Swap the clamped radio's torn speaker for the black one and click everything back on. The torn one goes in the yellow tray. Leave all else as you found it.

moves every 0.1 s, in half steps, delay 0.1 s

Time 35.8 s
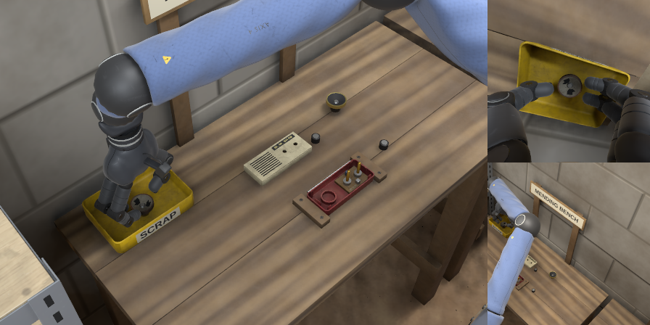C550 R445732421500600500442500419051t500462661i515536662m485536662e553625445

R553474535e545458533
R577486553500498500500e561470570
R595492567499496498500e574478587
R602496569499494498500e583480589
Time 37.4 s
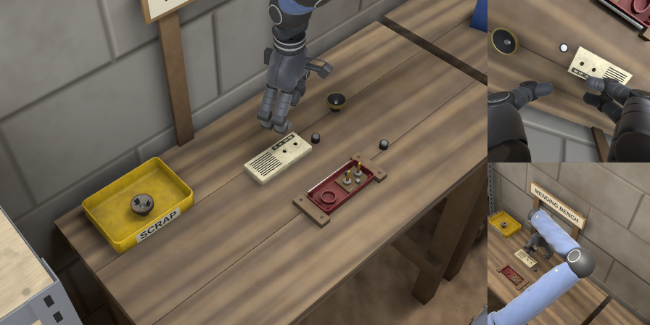C550 R521727475500600500456499410051t500462661i515536662m485536663e628609496

R595500565501494498500e595504528
R587504559e586508524
R567510546
R543516527e540528526
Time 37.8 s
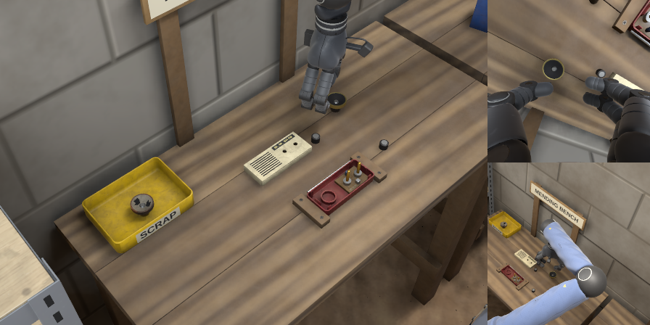C550 R540728488500600500459499409051t500462661i515536662m485536663e646610502

R520512511e517528522
Re505514511
hold
hold
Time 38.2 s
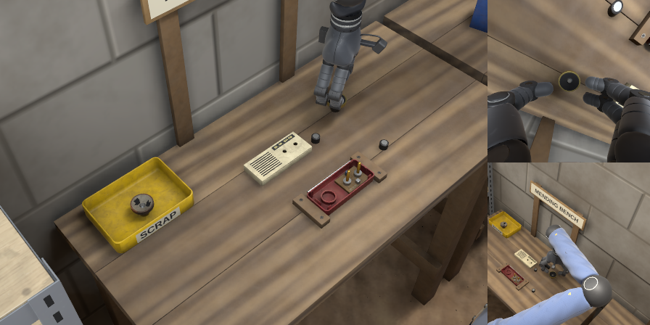C550 R544730491500600500459500409051t500462661i515536662m485536663e648613504

R499498498500498500500
hold
hold
hold
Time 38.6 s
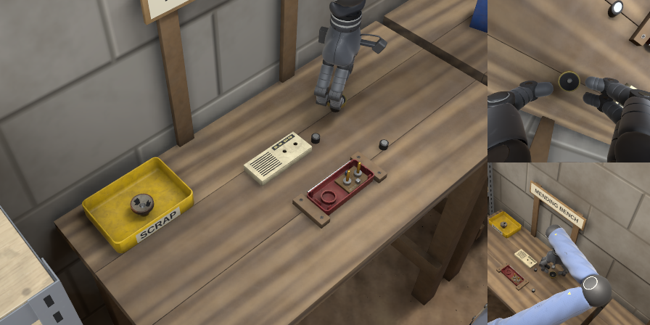C550 R544730491500600500460500408051t500462661i515536662m485536663e648614504

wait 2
R499496496
R497496497
hold
R499498496
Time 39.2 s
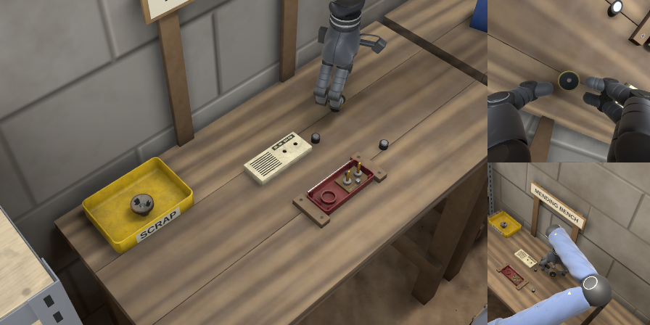C550 R544730491500600500460500408051t500462661i515536662m485536663e648613504

hold
hold
R501520498
R504540499
R504544499
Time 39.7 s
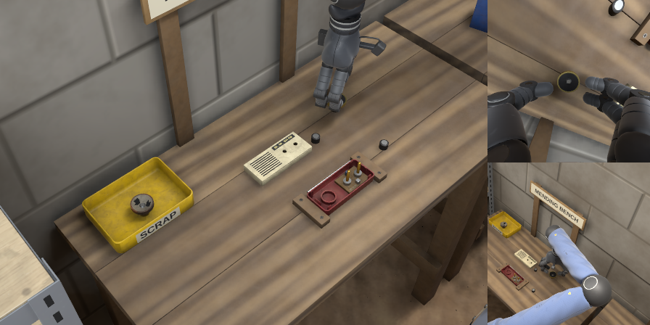C550 R544735491500600500460500408051t500462661i515536662m485536663e647616506

R501528498
R501512496
hold
hold
